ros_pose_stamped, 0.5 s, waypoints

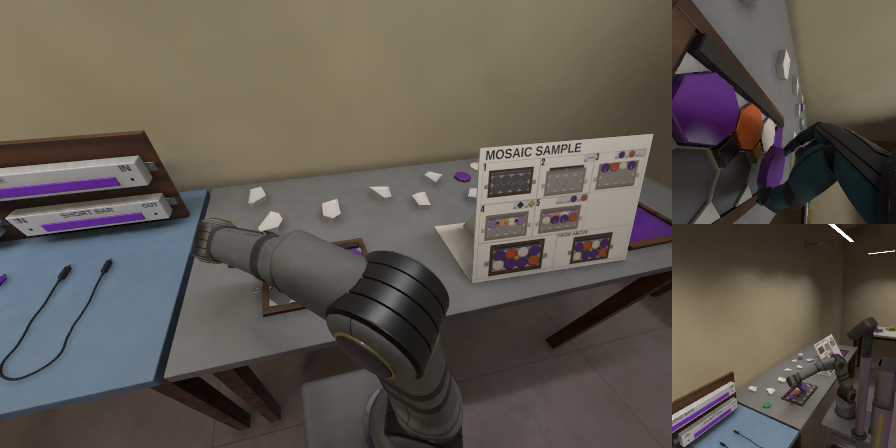R 337 117 903, -39 -51 -76, 71 -70 10, 34, tips 13 7 104, 12 69 105, 5 38 53. Base. Head -12 44. Camera 20 142 1345, 70 -15 -69, -21 -98 0
pose: {position: {x: 0.3369, y: 0.1171, z: 0.9030}, orientation: {x: 0.873, y: 0.345, z: -0.295, w: 0.175}}
gripper: {position: 0.0336}
thumb: {thumb_x: 0.0130, thumb_y: 0.0074, thumb_z: 0.1045}
index: {index_x: 0.0123, index_y: 0.0692, index_z: 0.1053}
middle: {middle_x: 0.0052, middle_y: 0.0380, middle_z: 0.0527}
base: {forward: 0.0000, left: 0.0000, turn_left: 0.000}
head: {pan: -0.211, tilt: 0.766}

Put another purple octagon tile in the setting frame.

pose: {position: {x: 0.3247, y: 0.1425, z: 0.8901}, orientation: {x: 0.874, y: 0.344, z: -0.296, w: 0.176}}
gripper: {position: 0.0186}
thumb: {thumb_x: 0.0136, thumb_y: 0.0200, thumb_z: 0.1035}
index: {index_x: 0.0134, index_y: 0.0563, index_z: 0.1042}
middle: {middle_x: 0.0052, middle_y: 0.0380, middle_z: 0.0526}
